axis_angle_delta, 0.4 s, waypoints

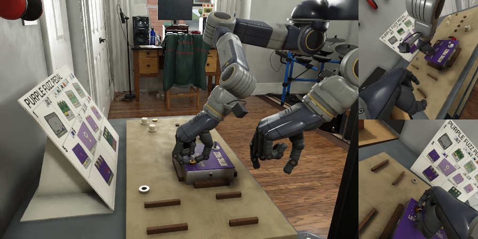R 524 66 56, -3 -1 -100, 100 -4 -3, 3, tips 13 33 106, 19 60 108, 7 44 68, -10 40 61, -21 39 55. L 397 226 131, 2 -1 -100, -91 42 -2, 28, tips 15 -17 124, 15 -76 125, 6 -43 74, -10 -40 66, -21 -39 59. Base. Camera 669 680 405, -17 -93 -34, -99 17 1

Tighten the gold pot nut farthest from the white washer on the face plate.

right position: -0.1 0.1 -0.1; rotation: 0.00 0.00 -1.00 20.5; gripper: 0.0; thumb: 0.8 2.6 -1.7; index: 0.5 -2.3 -1.8; middle: 0.0 0.0 -0.4; ring: 0.0 0.1 -0.3; little: 0.0 0.0 -0.2
left position: 0.0 0.0 0.0; gripper: 2.7; thumb: 0.0 -0.1 0.0; middle: 0.0 0.0 0.0; ring: 0.0 0.0 0.0; little: 0.0 0.0 0.0
base: 0.0 0.0 0.0
